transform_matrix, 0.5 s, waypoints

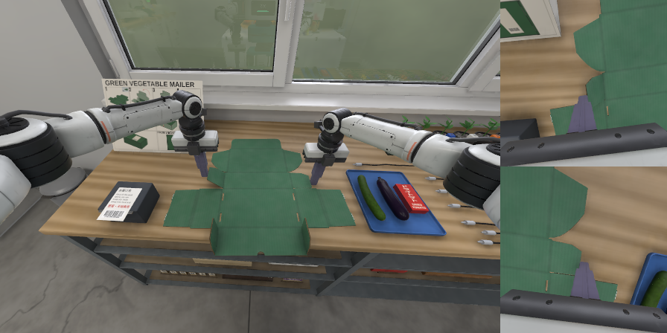R 599 -242 13, 0 0 -100, 0 -100 0, 0. L 598 164 62, 1 0 -100, 1 -100 0, 0. Base. Head 0 45. Camera 151 0 541, 71 0 -71, 0 -100 0
right matrix: 1.000 0.002 0.003 0.599 0.002 -1.000 0.005 -0.242 0.003 -0.005 -1.000 0.013; gripper: 0.000
left matrix: 1.000 0.006 0.006 0.598 0.006 -1.000 0.000 0.164 0.006 0.000 -1.000 0.062; gripper: 0.000
base: 0.000 0.000 0.000
head: -0.001 0.787

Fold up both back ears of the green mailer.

right matrix: 1.000 0.006 0.002 0.600 0.006 -1.000 0.017 -0.237 0.002 -0.017 -1.000 0.012
left matrix: 1.000 0.008 -0.003 0.599 0.007 -1.000 -0.017 0.080 -0.003 0.017 -1.000 0.045
head: 0.001 0.787
